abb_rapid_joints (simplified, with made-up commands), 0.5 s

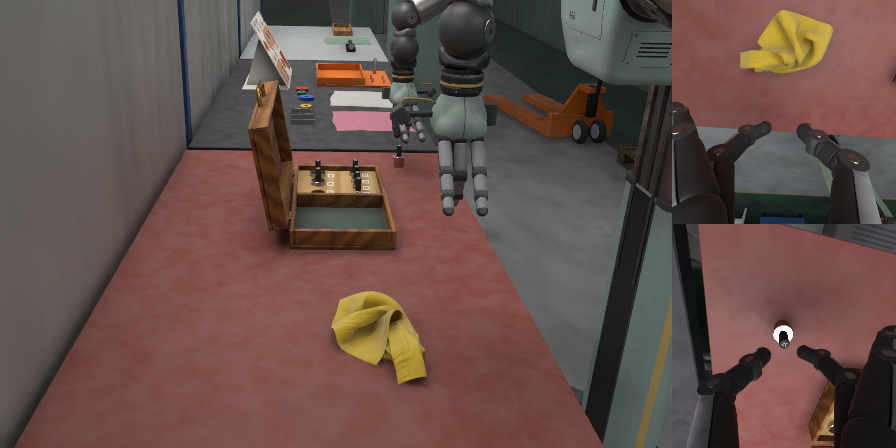R joints 91 77 -117 101 -63 -2 8, 417 -468 92, -1 6 -100, -26 97 6, 29, tips 0 -24 145, 23 100 132, 0 22 146, -23 98 133. L joints 132 67 -138 112 -77 11 -140, 450 418 258, 0 0 -100, 0 -100 0, 28, tips 0 24 145, 23 -101 131, 0 -22 147, -23 -101 131. Torso joints 845. Base. Camera 654 1370 611, -3 -92 -40, -100 2 2
T_ROB_R: MoveAbsJ [91.1,76.8,-117.2,101.2,-63.3,-1.6,8.4], v10, fine, tool0;
T_ROB_R: g_MoveTo 28.5;
T_ROB_R: Set_thumb [0.0,-23.9,144.7];
T_ROB_R: Set_index [23.0,99.8,131.7];
T_ROB_R: Set_middle [0.0,22.3,146.2];
T_ROB_R: Set_ring [-23.0,98.4,132.9];
T_ROB_L: MoveAbsJ [131.9,67.3,-137.8,112.0,-76.9,10.8,-140.5], v10, fine, tool0;
T_ROB_L: g_MoveTo 27.7;
T_ROB_L: Set_thumb [0.0,23.6,144.9];
T_ROB_L: Set_index [23.0,-100.8,130.8];
T_ROB_L: Set_middle [0.0,-21.8,146.7];
T_ROB_L: Set_ring [-23.0,-100.8,130.8];
Set_torso [845.4];
Set_base [0.0,0.0,0.0];

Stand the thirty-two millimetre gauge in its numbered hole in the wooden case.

T_ROB_R: MoveAbsJ [91.1,76.6,-117.2,101.4,-63.3,-1.8,8.9], v10, fine, tool0;
T_ROB_R: g_MoveTo 28.4;
T_ROB_R: Set_thumb [0.0,-24.1,144.6];
T_ROB_R: Set_index [23.0,103.4,128.2];
T_ROB_R: Set_middle [0.0,22.4,146.2];
T_ROB_R: Set_ring [-23.0,102.8,128.5];
T_ROB_L: MoveAbsJ [132.0,67.3,-137.8,112.1,-76.9,10.7,-140.5], v10, fine, tool0;
T_ROB_L: g_MoveTo 28.0;
T_ROB_L: Set_thumb [0.0,23.2,144.9];
T_ROB_L: Set_index [23.0,-102.5,129.1];
T_ROB_L: Set_middle [0.0,-22.2,146.8];
T_ROB_L: Set_ring [-23.0,-102.5,129.1];
Set_base [0.0,-0.2,0.0];
